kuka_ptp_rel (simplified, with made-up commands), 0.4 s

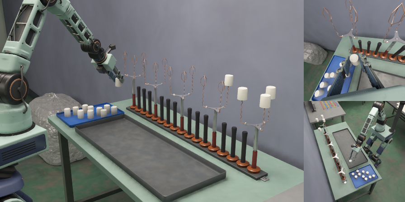R joints -16 30 -1 106 5 -1 -4, 680 173 222, 68 18 -71, 25 -97 0, 32. Torso joints 302. Base. Camera -505 -1156 696, 70 64 -32, 67 -74 -2

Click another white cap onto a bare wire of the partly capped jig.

PTP_REL {A1 7.27, A2 -8.22, A3 -0.04, A4 6.55, A5 -0.44, A6 1.60, A7 -0.04}
GRIP(0.0)
